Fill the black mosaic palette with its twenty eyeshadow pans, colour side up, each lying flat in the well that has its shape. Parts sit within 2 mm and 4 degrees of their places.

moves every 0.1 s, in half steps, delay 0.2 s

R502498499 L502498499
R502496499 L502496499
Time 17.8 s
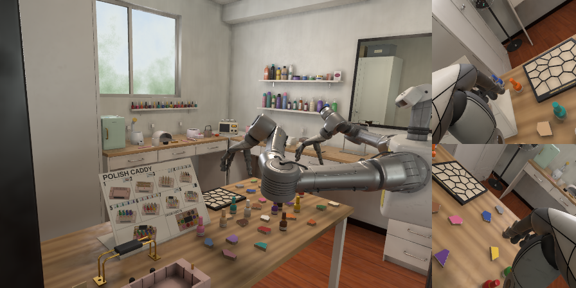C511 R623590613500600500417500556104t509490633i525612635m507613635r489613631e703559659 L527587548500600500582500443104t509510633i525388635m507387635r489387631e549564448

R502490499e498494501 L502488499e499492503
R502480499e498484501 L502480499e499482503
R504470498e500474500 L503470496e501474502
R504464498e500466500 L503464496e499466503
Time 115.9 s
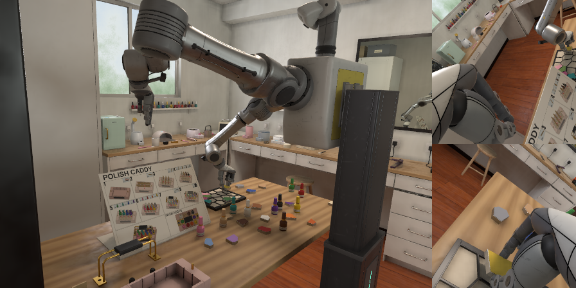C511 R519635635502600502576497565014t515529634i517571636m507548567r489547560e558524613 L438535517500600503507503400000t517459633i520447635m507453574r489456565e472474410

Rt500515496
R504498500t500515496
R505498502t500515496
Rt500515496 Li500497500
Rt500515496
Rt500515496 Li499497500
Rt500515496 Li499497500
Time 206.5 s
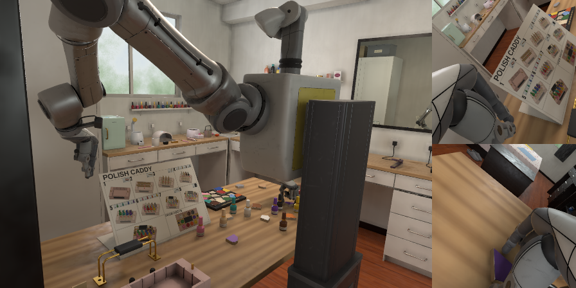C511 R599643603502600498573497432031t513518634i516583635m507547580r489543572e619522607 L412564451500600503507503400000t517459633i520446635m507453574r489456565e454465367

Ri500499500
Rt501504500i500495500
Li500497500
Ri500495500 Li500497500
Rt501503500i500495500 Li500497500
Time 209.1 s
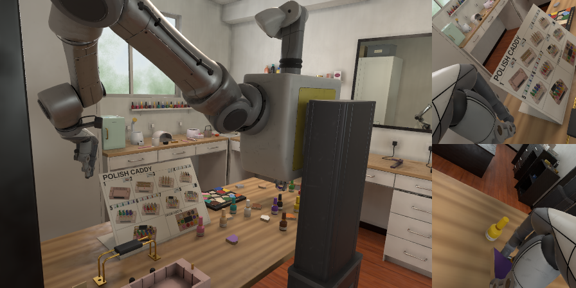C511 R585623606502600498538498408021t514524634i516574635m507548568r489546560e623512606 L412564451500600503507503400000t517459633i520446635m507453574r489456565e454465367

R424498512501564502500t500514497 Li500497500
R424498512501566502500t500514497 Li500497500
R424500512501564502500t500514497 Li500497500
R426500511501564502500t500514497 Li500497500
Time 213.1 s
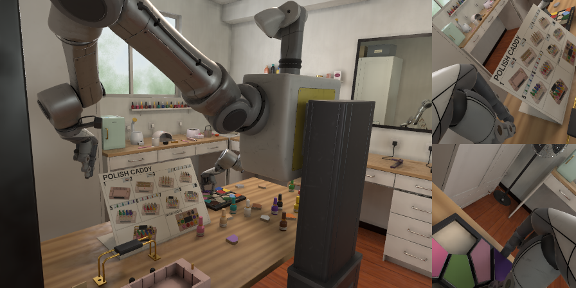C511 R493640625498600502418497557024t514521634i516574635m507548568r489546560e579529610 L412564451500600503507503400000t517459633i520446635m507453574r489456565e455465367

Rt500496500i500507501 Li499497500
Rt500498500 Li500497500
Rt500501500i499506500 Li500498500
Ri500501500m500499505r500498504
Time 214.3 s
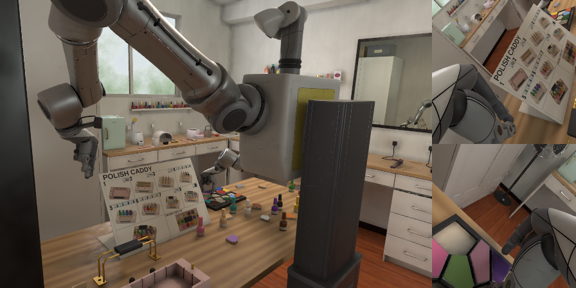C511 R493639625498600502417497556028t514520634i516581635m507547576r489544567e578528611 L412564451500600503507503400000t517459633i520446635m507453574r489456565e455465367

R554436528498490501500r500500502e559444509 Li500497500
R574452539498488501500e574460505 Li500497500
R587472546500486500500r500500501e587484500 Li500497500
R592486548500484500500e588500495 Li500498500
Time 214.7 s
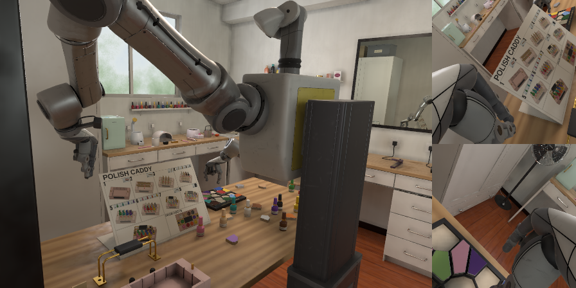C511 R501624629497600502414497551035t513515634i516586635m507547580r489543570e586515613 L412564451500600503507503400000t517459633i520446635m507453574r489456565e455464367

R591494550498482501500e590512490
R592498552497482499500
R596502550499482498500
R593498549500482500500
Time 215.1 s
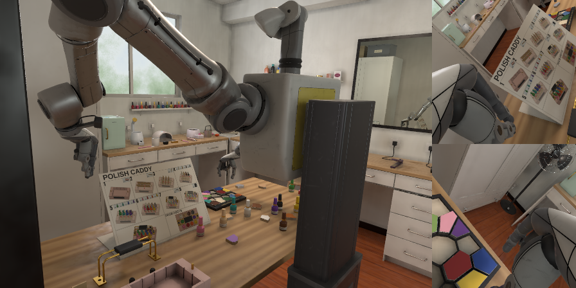C511 R521621639497600502408497540036t513515634i516586635m507547580r489543571e606514611 L412565451500600503507503400000t517459633i520446635m507453574r489456565e455464367

R592500548498482501500
R592500548498482501500
R590500549500482500500
R590500549500484500500
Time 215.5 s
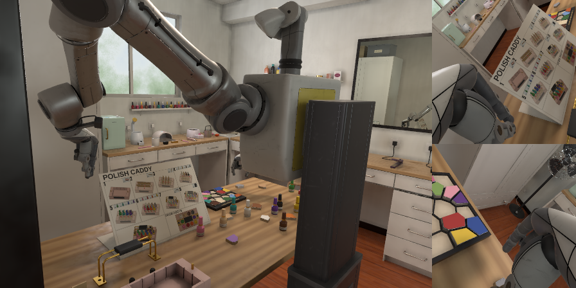C511 R541621649497600501404497527036t513515634i516586635m507547580r489543571e623520606 L412564451500600503507503400000t517459633i520446635m507453574r489456565e455465367

R589504547500484500500e518516490
R587510546500486500500e506520494
R580522543500488500500e495530498 Li500497500
R572536536500490500500e489548497 Li500497500
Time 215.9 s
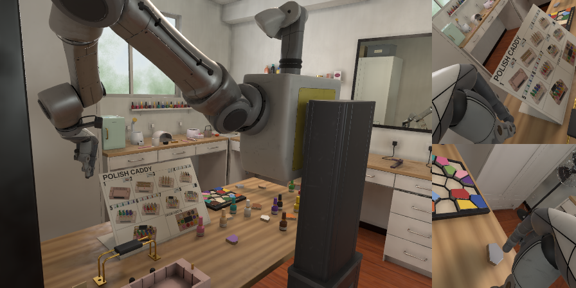C511 R561622660497600501401497514036t513515634i516586635m507547580r489543571e631524602 L412564451500600503507503400000t517459633i520446635m507453574r489456565e454465367

R550544525500492500500e480552497 Li499497500
R527544512e477548499 Li499497500
R509528504501498497500 Li500497500
Li500497500
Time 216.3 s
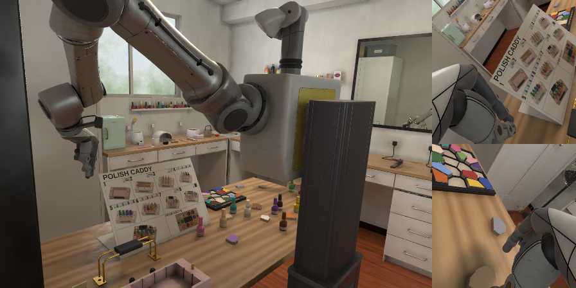C511 R574629666496600500400496507036t513515634i516586635m507547580r489543571e629533601 L412564451500600503507503400000t517459633i520446635m507453574r489456565e454465367

R500498496502500499500 Li500497500
Li500497500
R501498497 Li500497500
R499508498500504500500 Li500497500
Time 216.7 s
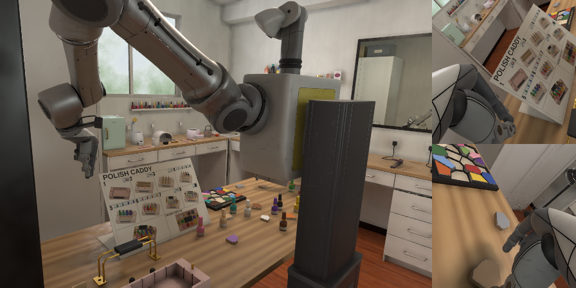C511 R575633667497600500400497506036t513515634i516586635m507547580r489543571e627537601 L412564451500600503507503400000t517459633i520446635m507453574r489456565e454465367

R499520498500506500500 Li500497500
R499528498500506500500 Li500497500
R499532498500506500500 Li500498500
R499530498
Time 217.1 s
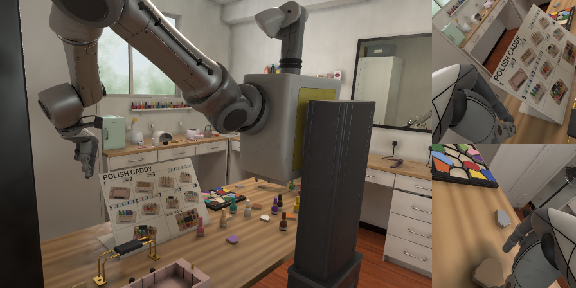C511 R575635667497600500400497509036t513515634i516586635m507547580r489543571e627538601 L412564451500600503507503400000t517459633i520446635m507453574r489456565e454465367

R499524498502502499500
R501514497 Li500497500
Li500497500
Li500497500
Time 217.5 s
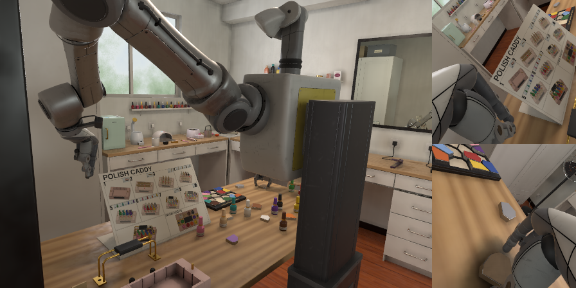C511 R575643667497600500401497512036t513515634i516586635m507547580r489543571e624544600 L412564451500600503507503400000t517459633i520446635m507453574r489456565e454465367

Ri500499500 Li500497500
Rt500503500i500495500 Li500497500
Rt500504500 Li499497500
Ri500495500 Li499497500
Rt500503500i500495500 Li500497500
Rt500503500i500495500 Li500498500
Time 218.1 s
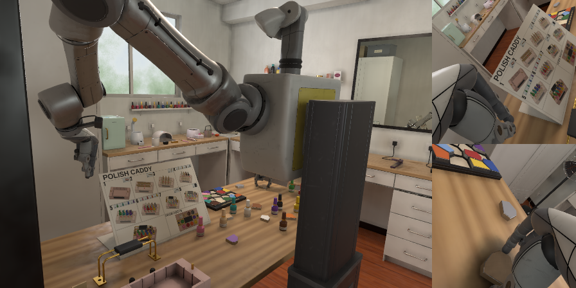C511 R575643667497600501401497512032t513516634i516582636m507547580r489543571e624544600 L412564451500600503507503400000t517459633i520446635m507453574r489456565e454465367

Rt500503500i500494500
Rt501504500i500499500
Ri500495499 Li500497500
Rt500509499i501490498m500500497r500500497 Li500497500
Rt501514497i502485496 Li500497500
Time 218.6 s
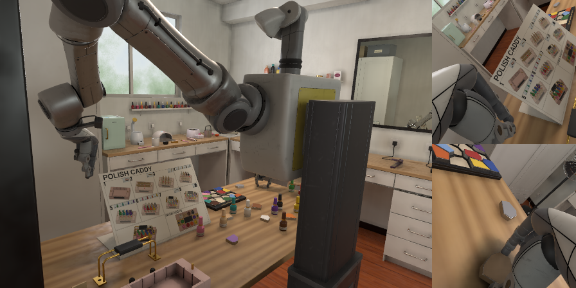C511 R575643667497600501401497512027t513519634i516578636m507547580r489543571e624544600 L412564451500600503507503400000t517459633i520446635m507453574r489456565e454465367

Rt501515497i502486497m500500496r500500497 Li500497500
Rt501516497i502485497m500500497r500500497 Li500497500
Rt501516497m500500497r500500497 Li500497500
Rt501516498m500500497r500500497 Li500497500
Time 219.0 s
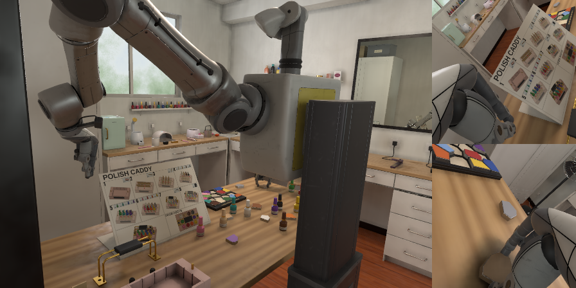C511 R575643667497600501401497512025t514520634i517576635m507547576r489543568e624544600 L412564451500600503507503400000t517459633i520446635m507453574r489456565e454465367

Rt501516498m500500497r500501497 Li500497500
Rt501515498m500500497r500501497 Li500497500
Rt501515497m500500497r500501497 Li500497500
R498498496t501515497m500500497 Li500498500
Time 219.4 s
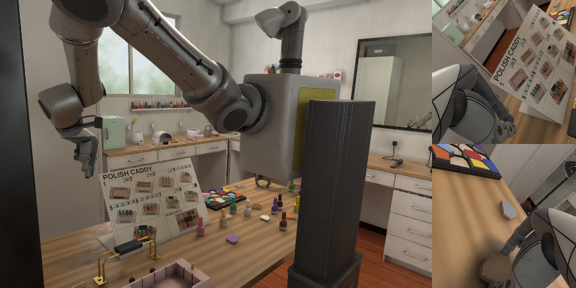C511 R575643667497600501401497512025t514520634i516576635m507547572r489544564e624544600 L412564451500600503507503400000t517459633i520446635m507453574r489456565e454465367

Rt501515497m500501497r500501498
Rt501515497
Rt501515497m500501499r500502499
Rt501515497
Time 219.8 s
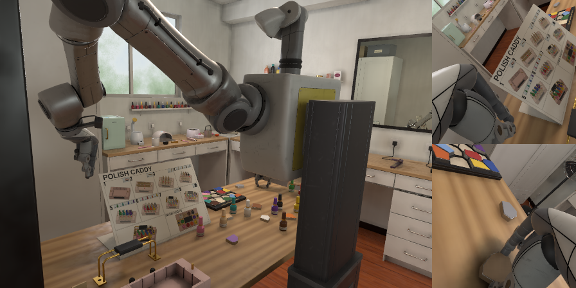C511 R575643667497600501401497512026t514520634i516576635m507548568r489545561e624544600 L412564451500600503507503400000t517459633i520446635m507453574r489456565e454465367

R501488497t501515497
R501466497500502500500t501515497
R493442492500508500500t501515497
R480424484500514500500t501515497
R461420471500520500500t501515498
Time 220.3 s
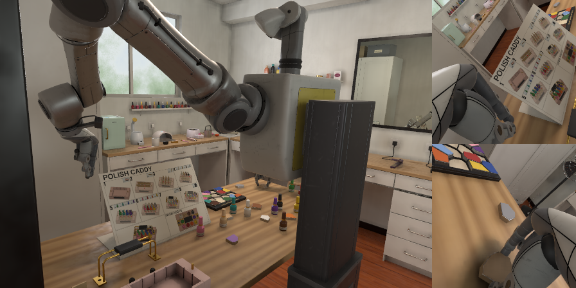C511 R575640667498600501401497512026t514520634i516576635m507548568r489547560e626541600 L412564451500600503507503400000t517459633i520446635m507453574r489456565e454465367

R442434456498528501500t501515498
R425454445498534501500t501515497 Li500497500
R415472440499536503500t501516497 Li500497500
R411486437499538503500t501516497 Li499497500
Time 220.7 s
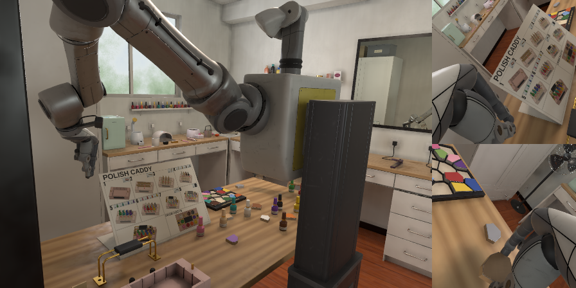C511 R566625661498600501404498528026t514520634i516576635m507548568r489547560e634525601 L412564451500600503507503400000t517459633i520446635m507453574r489456565e454465367

R411494437500540500500t501515497 Li499497500
R412496439500542500500t501515497 Li500497500
R415496440500544500500t501515497 Li500497500
R415498437500542500500t501515497 Li500497500
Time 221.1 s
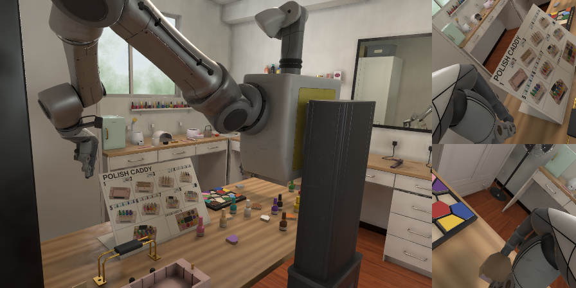C511 R546621649498600501416497554026t514520634i516576636m507548568r489547560e628515605 L412564451500600503507503400000t517459633i519446635m507453574r489456565e454465367

R414500435502542499500t501515497 Li500497500
R413504436501540497500t501515497 Li500497500
R413510436501538497500t501515498 Li500497500
R416520441502534499500t501515498e389544506 Li500497500
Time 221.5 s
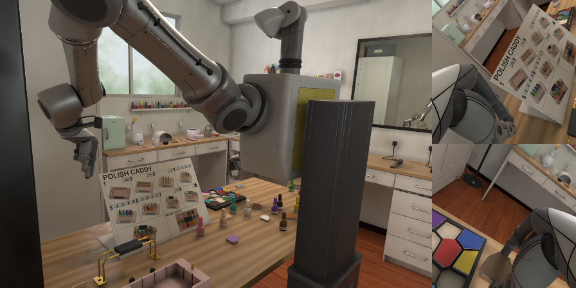C511 R527621636497600502438497579026t514520634i516576636m507548568r489547560e612514610 L412564451500600503507503400000t517459633i520446635m507453574r489456565e454465367

R423538446500530500500t501515498 Li500497500
R440552457500524500500t501516497 Li500498500
R465556474502516499500t501516497
R487546489502510499500t501516497
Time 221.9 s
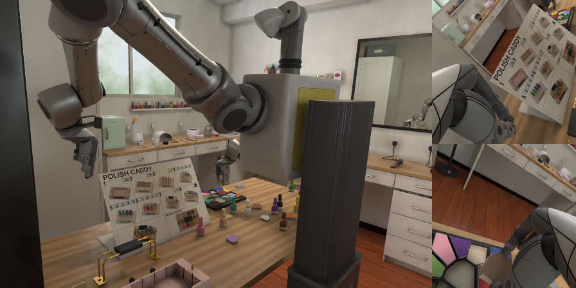C511 R509626624498600502461498592026t514520634i516576636m507548568r489547560e590523612 L412565451500600503507503400000t517459633i520446635m507453574r489456565e455465367

R500524496500504500500t501516497 Li500497500
R502506499t501516497 Li500497500
Rt501516497 Li500497500
Rt501515497 Li500497500
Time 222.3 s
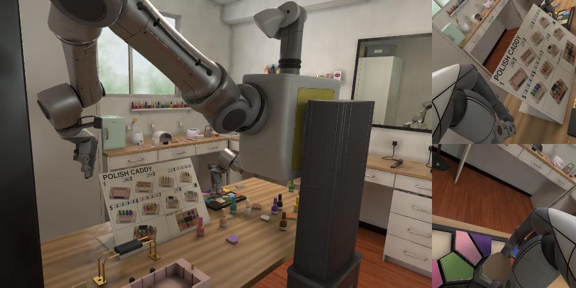C511 R504635621499600502469498595026t514520634i516576636m507548568r489547560e582532610 L412565451500600503507503400000t517459633i520446635m507453574r489456565e455465367

R502498499t501515497 Li500497500
Rt501515497 Li499497500
R503498501t501516497 Li499497500
Rt501516497 Li500498500
Rt502515497
Rt502515497
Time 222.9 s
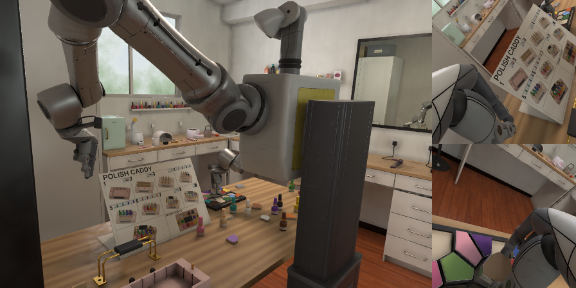C511 R504635621499600502469497595026t514520634i516576636m507548568r489547560e582532610 L412565451500600503507503400000t517459633i519446635m507453574r489456565e455465367

Rt502515497 Li500497500
Rt502515498 Li500497500
R503502501t502515498 Li500497500
R502504499500502500500t502515498e490500499 Li500497500
R502508499t502516497 Li500497500
R500512500 Li499497500
R502514499 Li499497500
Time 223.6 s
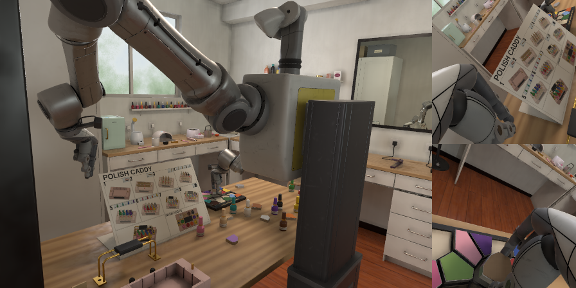C511 R504636621499600502469497595026t514520634i516576636m507548568r489547560e582532610 L412564451500600503507503400000t517459633i520446635m507453574r489456565e455465367

R502512499t502515497 Li500497500
R502508499 Li500498500
R502504499t501513498i501487497
Rt500505499i500495499
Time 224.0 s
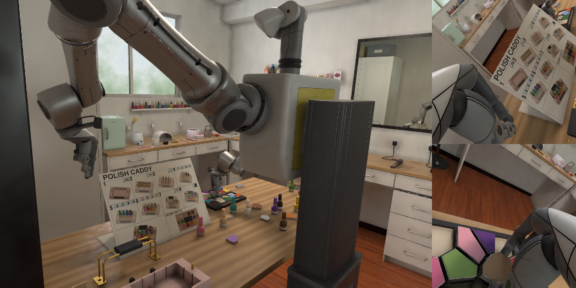C511 R504639621499600502470498595026t514520634i516576636m507548568r489547560e581535609 L412565451500600503507503400000t517459633i519446635m507453574r489456565e455465367

R503500501t500499500i500501500 Li500497500
Li500497500
Li500497500
Rt500499500i500501500 Li500497500
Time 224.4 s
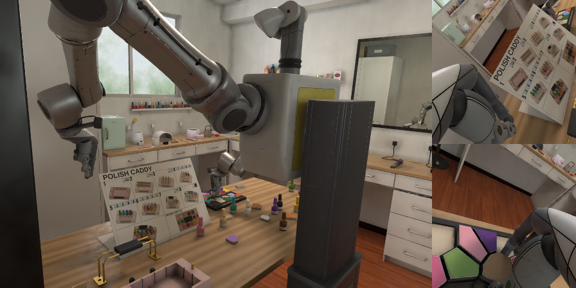C511 R503640621499600502470497595027t514520634i516577636m507548568r489547560e581535609 L412564451500600503507503400000t517459633i520446635m507453574r489456565e455464367

Rt499498500i500502500 Li500497500
Rt499495500i500507500m500499502r500499502 Li500497500
R502498499t499497500i500506500m500499506r500498506 Li500497500
Rt500499500m500500506r500497507 Li500497500
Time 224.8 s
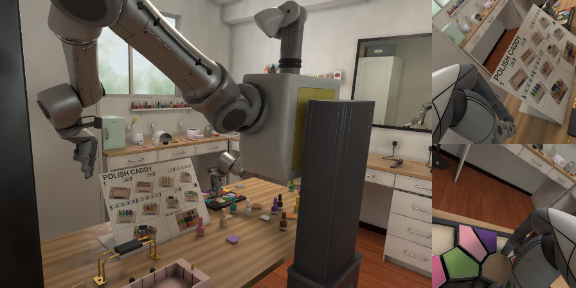C511 R504640621499600502470497595030t513518634i516579636m507548568r489547560e581535609 L412564451500600503507503400000t517459633i520446635m507453574r489456565e455464367

Rt500503500m500500507r500498507 Li500497500
Rm500500506r500499505 Li500497500
Ri500499500m500499505 Li500497500
Rr500500502 Li500498500
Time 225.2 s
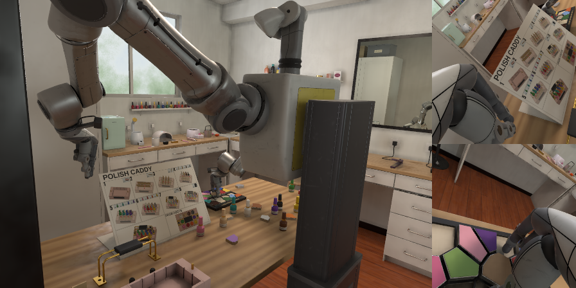C511 R504640621499600502470497595035t513516634i516585636m507548575r489544568e581535609 L412564451500600503507503400000t517459633i520446635m507453574r489456565e455465367

Rm500500502
hold
R502482499500496500500
R504460498500492500500t500499500i500501500
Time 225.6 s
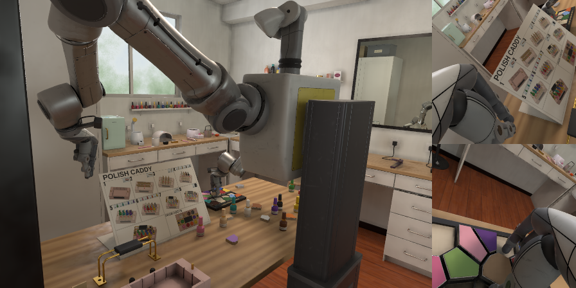C511 R504640621499600502470497595032t513517634i516584636m507547580r489543571e581535609 L412565451500600503507503400000t517459633i520446635m507453574r489456565e455465367

R507444496500480500500e523452513
R515436494500464500500e537442514
R526432488500450500500e557436512
R537436480500442500500e573434508
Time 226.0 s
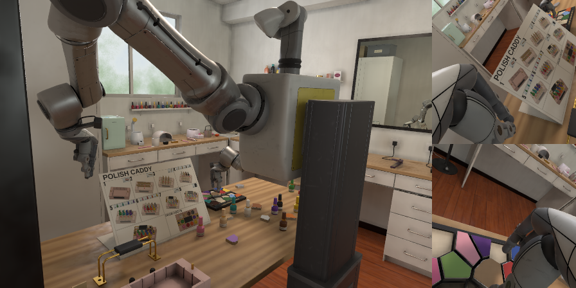C511 R504631620499600503459497591033t513517634i516585636m507547580r489543571e584529611 L412565451500600503507503400000t517459633i520446635m507453574r489456565e455465367

R545448473498438501500e576444502
R553460471497436499500e576452497 Li499497500
R554472470497434499500e575462495 Li499497500
R555484468498434501500e569474489 Li500497500
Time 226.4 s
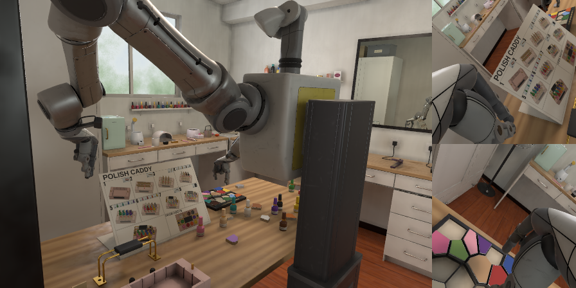C511 R510620616498600503428497570033t513517634i516585636m507547580r489543571e599516612 L412564451500600503507503400000t517459633i520446635m507453574r489456565e454464367

R553490469498432501500 Li500497500
R554496470497432499500 Li500497500
R553498471497434499500 Li500497500
R550500470497434499500 Li500497500
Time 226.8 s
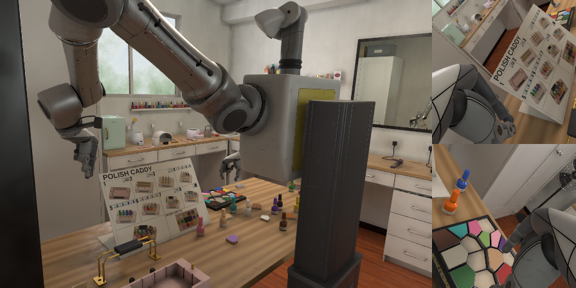C511 R523615608497600502402497520033t513517634i516585636m507547580r489543571e614509609 L412564451500600503507503400000t517459633i520446635m507453574r489456565e455465367

R551500472497432499500 Li500497500
R549500473497432499500 Li500497500
R548500471497434499500 Li500497500
R546500472497432499500 Li500497500
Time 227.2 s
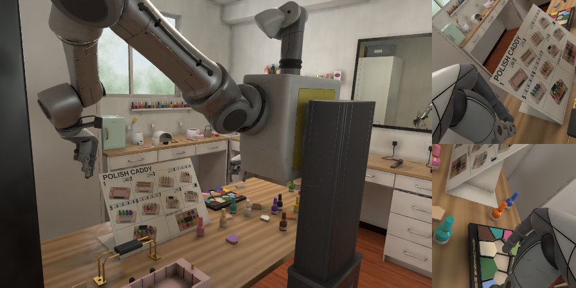C511 R532615603497600501403497477033t513517634i516585636m507547580r489543571e622508607 L412564451500600503507503400000t517459633i520446635m507453574r489456565e455465367

R547500474497432499500 Li500497500
R546500472498432496500 Li500497500
R545500473498432496500 Li500498500
R545500473499432498500
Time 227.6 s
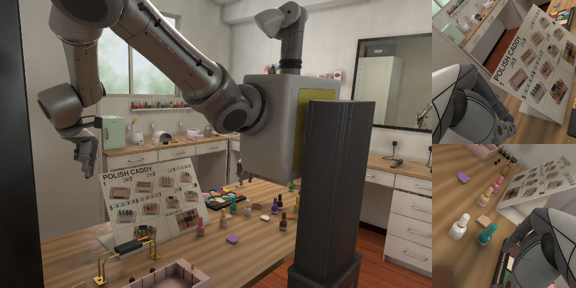C511 R543615595497600499431497428033t513517634i516585636m507547580r489543571e622508607 L412564451500600503507503400000t517459633i520446635m507453574r489456565e455465367

R545500473499432498500
R546500472499432498500
R545500471500434496500
R545500471500434496500
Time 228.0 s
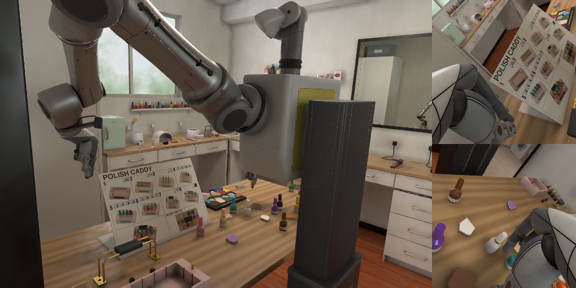C511 R552615589498600498475497403033t513517634i516585636m507547580r489543571e618508608 L412564451500600503507503400000t517459633i520446635m507453574r489456565e455465367

R546500472499432498500
R548500471499432498500
R549500469501432497500e461490508
R549500469501432497500
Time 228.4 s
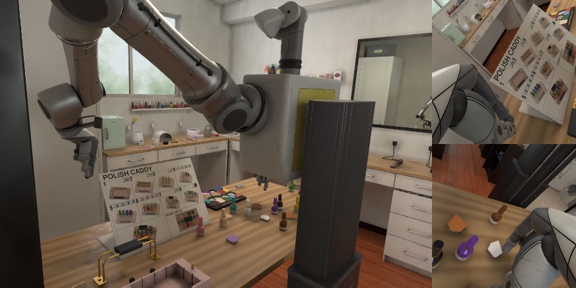C511 R562615583499600497524497403033t513517634i516585636m507547580r489543571e613507609 L412564451500600503507503400000t517459633i520446635m507453574r489456565e455465367

R549500469501434497500
R552502469501434497500 Li500497500
R555506468501432497500 Li500497500
R556510465501434497500 Li499497500
